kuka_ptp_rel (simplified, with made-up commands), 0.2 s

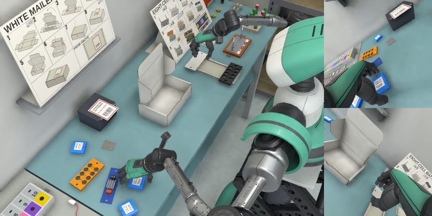R joints 65 67 -47 126 62 -82 44, 478 -217 1014, -1 0 -100, 99 13 -1, 37, tips 15 21 124, 21 72 125, 4 73 125, -13 73 121, -27 75 109. L joints 66 91 -77 126 46 -56 66, 444 362 877, -1 -1 -100, -96 -27 1, 73, tips 15 -4 125, 21 -90 126, 4 -94 125, -12 -93 121, -28 -94 107. Torso joints 246. Base. Camera 10 925 2062, 33 -57 -75, -87 -50 -1

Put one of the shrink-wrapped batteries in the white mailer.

R: PTP_REL {A1 -0.02, A2 0.05, A3 0.01, A4 0.03, A5 0.02, A6 0.03, A7 0.00}
R: GRIP(37.2)
L: PTP_REL {A1 -0.81, A2 -0.52, A3 -0.57, A4 -0.57, A5 -1.40, A6 0.80, A7 0.87}
L: GRIP(61.4)
L: SET_thumb({thumb_x 0.0, thumb_y -15.3, thumb_z 0.6})
L: SET_index({index_x 0.0, index_y 7.8, index_z 0.6})
L: SET_middle({middle_x -0.1, middle_y 2.4, middle_z 0.0})
